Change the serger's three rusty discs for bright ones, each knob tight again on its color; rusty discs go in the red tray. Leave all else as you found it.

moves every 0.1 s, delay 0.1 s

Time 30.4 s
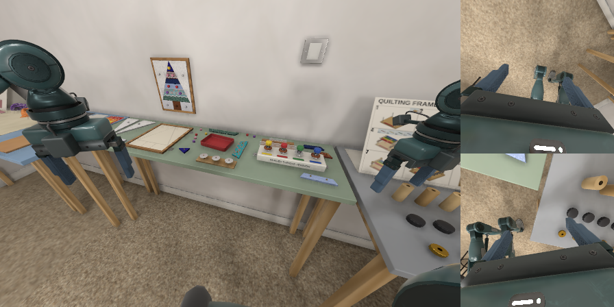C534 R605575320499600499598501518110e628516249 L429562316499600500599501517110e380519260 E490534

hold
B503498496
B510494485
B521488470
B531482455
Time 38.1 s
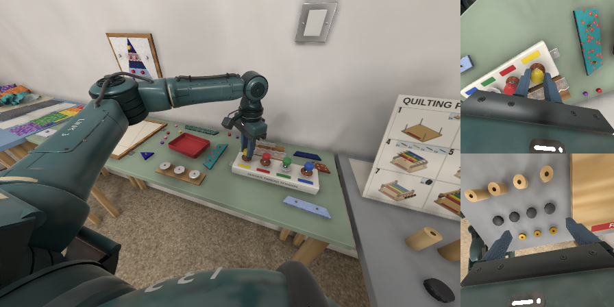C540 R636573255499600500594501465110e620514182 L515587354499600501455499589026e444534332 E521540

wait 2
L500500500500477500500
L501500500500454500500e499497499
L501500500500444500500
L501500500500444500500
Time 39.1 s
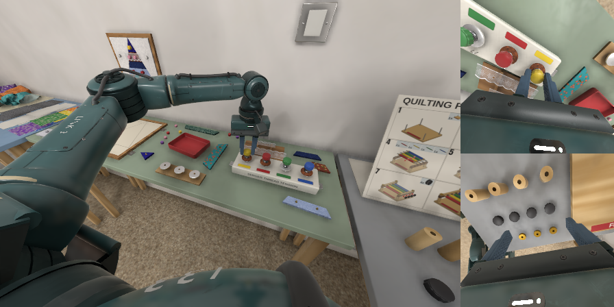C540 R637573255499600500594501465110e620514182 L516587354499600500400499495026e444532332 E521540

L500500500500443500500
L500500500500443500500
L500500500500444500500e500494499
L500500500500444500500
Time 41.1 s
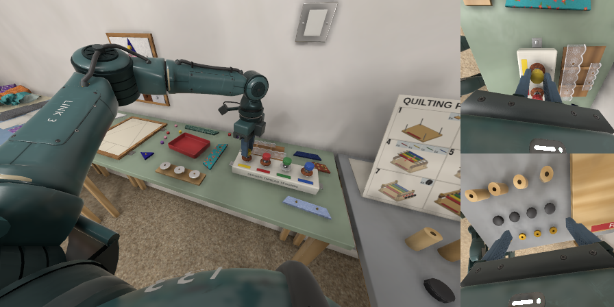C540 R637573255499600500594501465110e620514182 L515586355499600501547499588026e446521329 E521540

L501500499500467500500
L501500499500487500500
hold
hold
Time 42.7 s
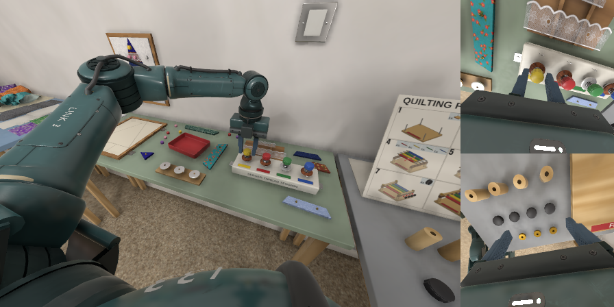C540 R636573255499600500594501465110e620514182 L516586354500600501592500460034e444526331 E521540

L500500500500557500500e499505501
L500500500500557500500
L500500500500556500500
L500500500500556500500e500504501
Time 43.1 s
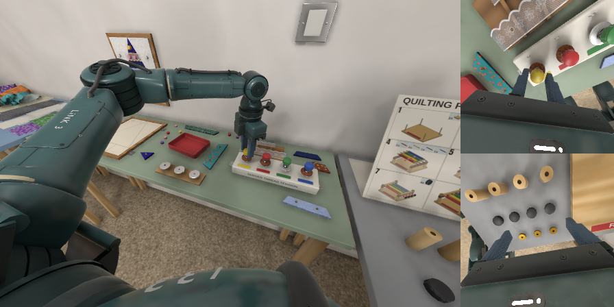C540 R636573255499600500594501465110e620514182 L516586354499600501531501405034e444528331 E521540

L500500500500556500500
L500500500500556500500
L500501500500556500500e501504501
L500500501500556500500
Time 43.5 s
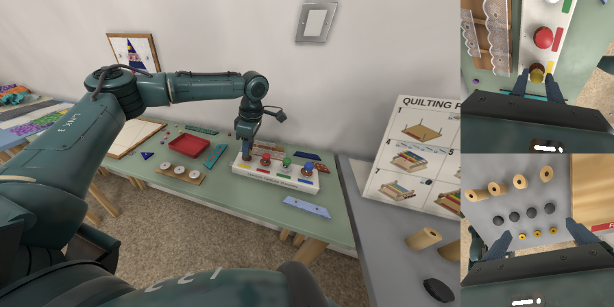C540 R636573255499600500594501465110e620514182 L516587354499600501450500413034e444531332 E521540

L500500500500556500500
L500500500500557500500e499502500
L500500500500556500500
L500499500500549500482
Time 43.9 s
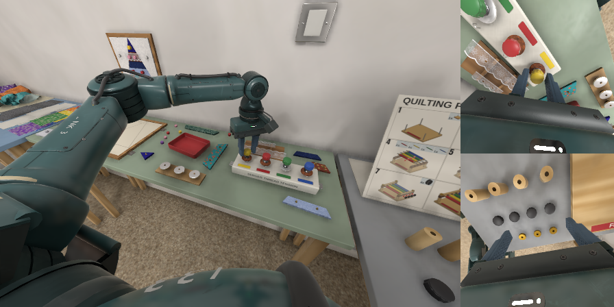C540 R636573255499600500594501465110e620514182 L516587354499600500402499478034e444532332 E521540

L500500500500510500500
L500501500500468500500e501497500
L500501500500447500500
L500501500500443500500
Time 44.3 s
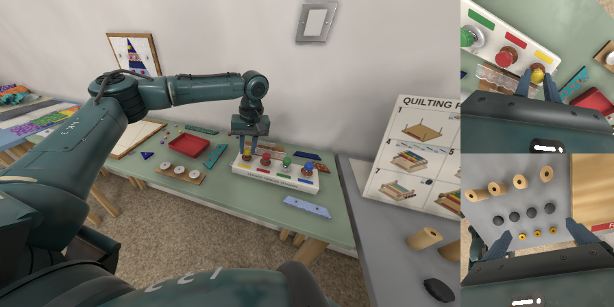C540 R637573255499600500594501465110e620514182 L516586354499600500400499496026e444532332 E521540

L500501500500443500500e500495499
L500501500500444500500
L500501500500444500500
L500501500500443500500e500495499
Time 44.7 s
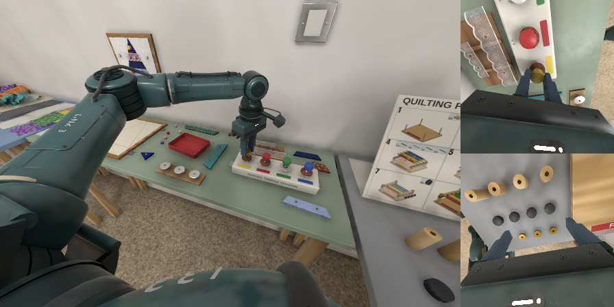C540 R636573255499600500594501465110e620514182 L516586354499600500436500423026e444531332 E521540

L500501500500443500500
L500501500500443500500
L500501500500443500500e501494499
L500501499500444500500
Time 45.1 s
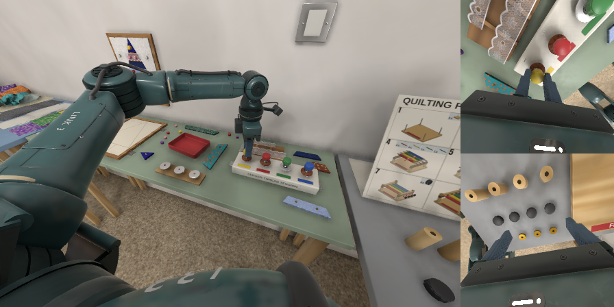C540 R636573255499600500594501465110e620514182 L516586354500600500515500401026e444529331 E521540

L500501499500443500500
L500501499500443500500e501495499
L500501499500444501500
L500501499500444500500e501492498
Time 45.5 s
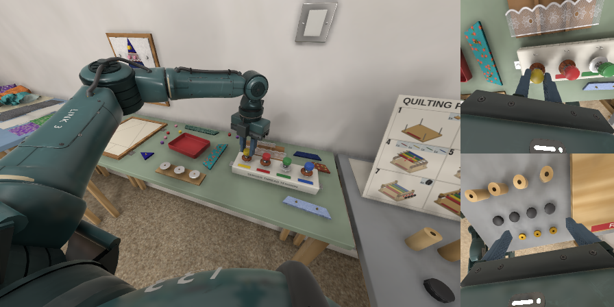C540 R636573255499600500594501465110e620514182 L516586355500600501583500444026e444526331 E521540

L500501499500444500500
L500501499500443500500
L500501499500444500500e501493498
L500501499499444500500
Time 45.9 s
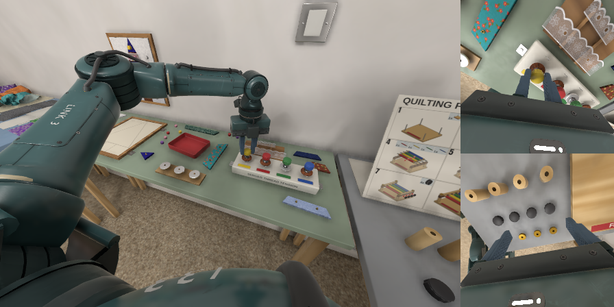C540 R636573255499600500594501465110e620514182 L516586355500600501597500524026e445524330 E521540

L501501499499443500500
L501501499500443500500e503493498
L501501499500444500500
L501501499500448500500
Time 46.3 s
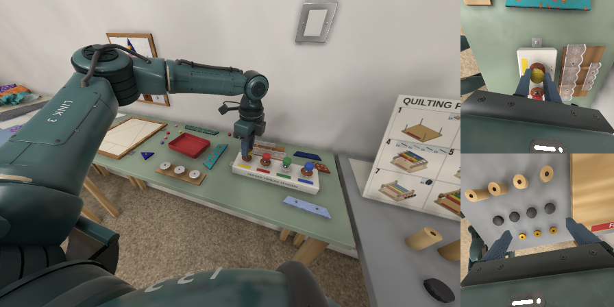C540 R637573255499600500594501465110e620514182 L516586355500600501547499588026e446521329 E521540

L501501499500467500500
hold
hold
hold
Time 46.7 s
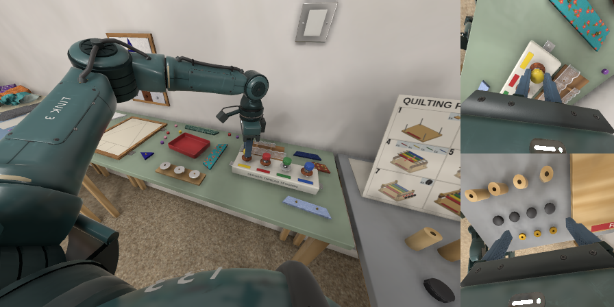C540 R636573255499600500594501465110e620514182 L516586355499600501498499600026e446519329 E521540

L500500500500500500500
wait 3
L500501499500524500510
L500501499500547500508
L500501499500556500500e499506502
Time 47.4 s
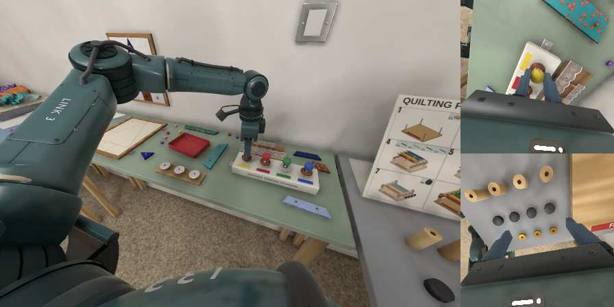C540 R636573255499600500594501465110e620514182 L515586354499600501521499598031e446520329 E521540

L500500500500556500500
L500500500500557500500
L500500500500557500500e499507502
L500500500500557500500
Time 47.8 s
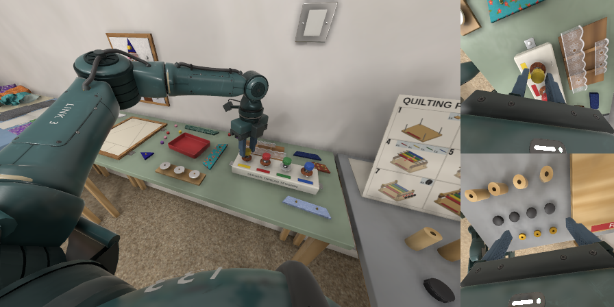C540 R636573255499600500594501465110e620514182 L515586354500600501587500550034e445523330 E521540

L501499500500556500500
L500500500500557500500e499504501
L500500500500556500500
L500500500500556500500
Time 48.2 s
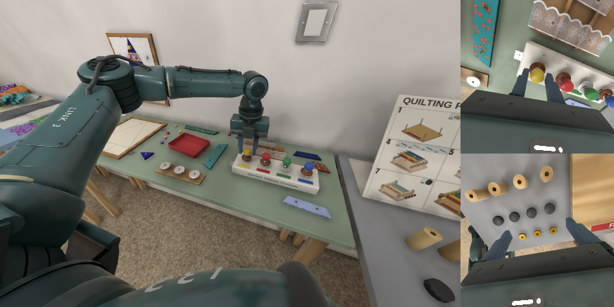C540 R636573255499600500594501465110e620514182 L516586354500600501595500469034e444526331 E521540

L500501501500556500500e500505501
L499501501500556500500
L500499500500557500500
L500500500500557500500e500504501
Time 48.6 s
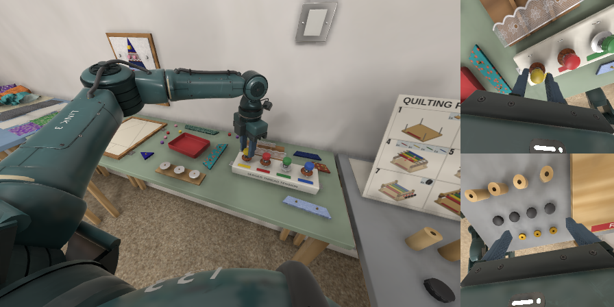C540 R636573255499600500594501465110e620514182 L515586354500600500542500409034e444528331 E521540

L500500500500557500500
L500500500501557500500
L500500500501556500500e499502500
L500500500500557500500
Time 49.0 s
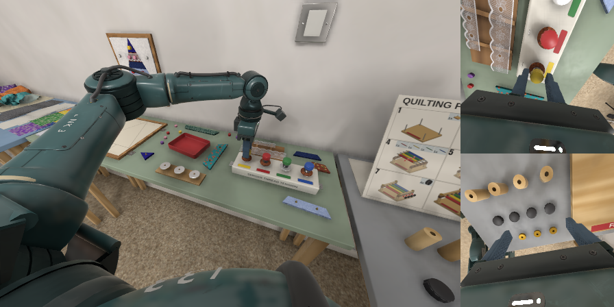C540 R636573255499600500594501465110e620514182 L516587354500600501460500408034e444531332 E521540

L500500500500557500500
L500500500500556500500
L500500500500556500500e499502500
L500500500500556500500
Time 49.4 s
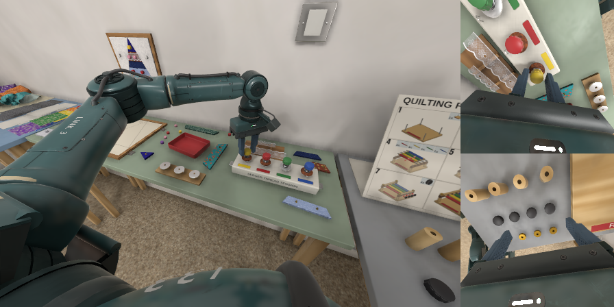C540 R636573255499600500594501465110e620514182 L516586354500600500405500468034e444532332 E521540

L500500500500550500482
L500500500500510500500
L500500500501468500500e499494499
L500500500500448500500
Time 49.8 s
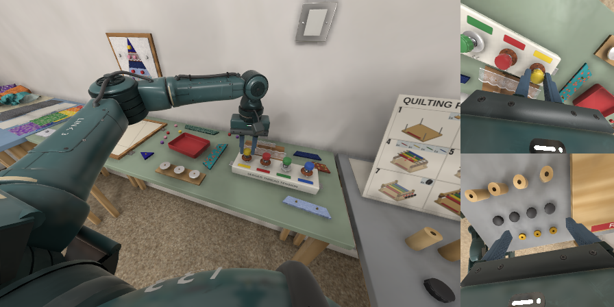C540 R636573255499600500594501465110e620514182 L516586354500600500400500505026e444533332 E521540

L500500500500444500500
L500500500500443500500
L499500500500443500500e500494499
L499500500500443500500
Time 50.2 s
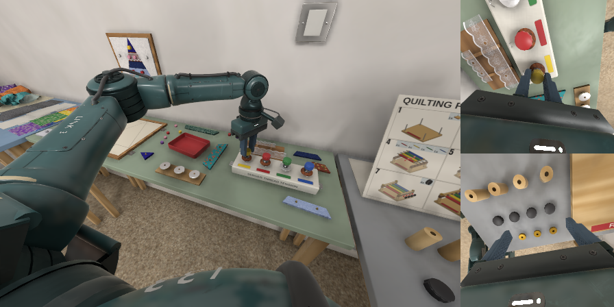C540 R636573255499600500594501465110e620514182 L516586354500600501428500430026e444532332 E521540

L499500500500443500500
L499500500500443500500e500494499
L499500499500444500500
L499500499500443500500
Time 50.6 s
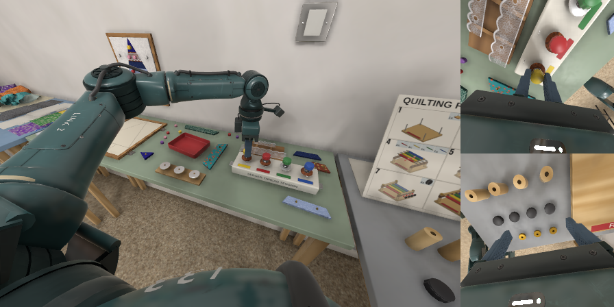C540 R636573255499600500594501465110e620514182 L516586354500600501504501400026e444530331 E521540

L499500499499443500500e501495499
L499500499499444500500
L499500499499444500500
L499500498499444500500e501494499
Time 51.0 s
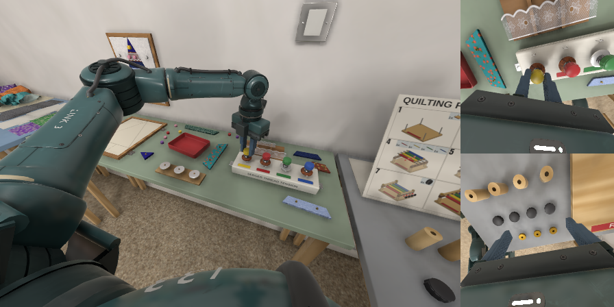C540 R636573255499600500594501465110e620514182 L516586355500600501577501436026e444527331 E521540

L499500498499444500500
L499500498499444500500
L500500498499443500500e501493498
L500500498500443500500
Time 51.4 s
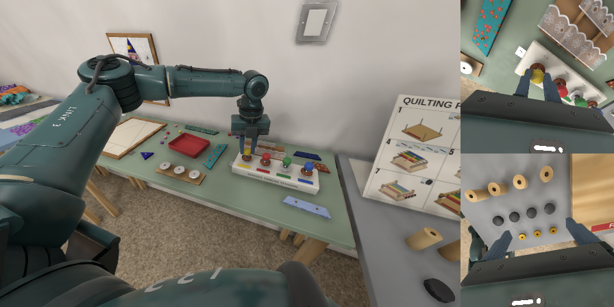C540 R636573255499600500594501465110e620514182 L516586355499600501599501514026e445526330 E521540

L500500498500444500500
L500500498500443500500e501493498
L500500498500444499500
L500501498500444499500e501492498
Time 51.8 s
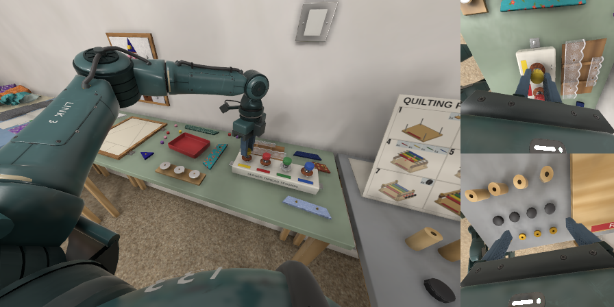C540 R636573255499600500594501465110e620514182 L515586355499600501556500583026e445522330 E521540

L501501498500448500500
L501501499500467500500
L501501499500488500500
hold
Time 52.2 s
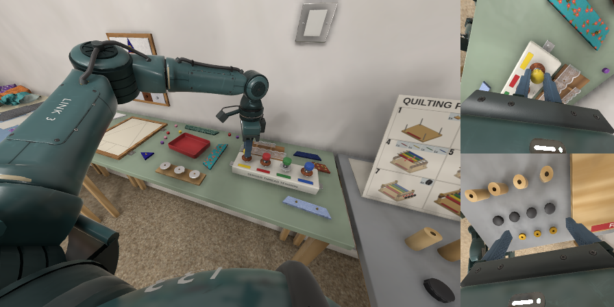C540 R637573255499600500594501465110e620514182 L515586355499600501499499600026e446520329 E521540

hold
L500500500500500500500
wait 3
L501500499500524500510
L501500499500547500508
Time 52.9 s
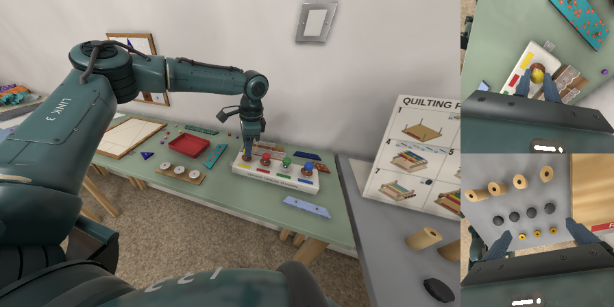C540 R636573255499600500594501465110e620514182 L515586355499600501502499600026e446520329 E521540

L500501499500556500500e498507502
L500501500500556500500
L500500500500557500500
L500500501500557500500e498505501
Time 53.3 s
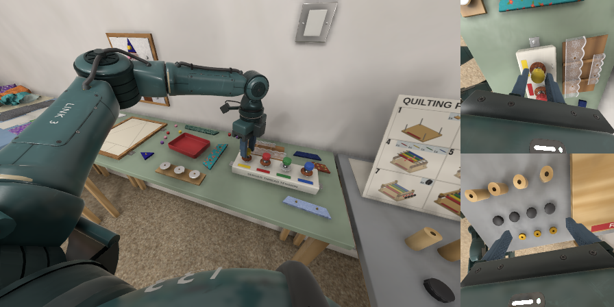C540 R636573255499600500594501465110e620514182 L516586354499600501574500567034e445523330 E521540

L500500500500557500500
L500500500500557500500
L500500500500556500500e498505501
L500500500500556500500
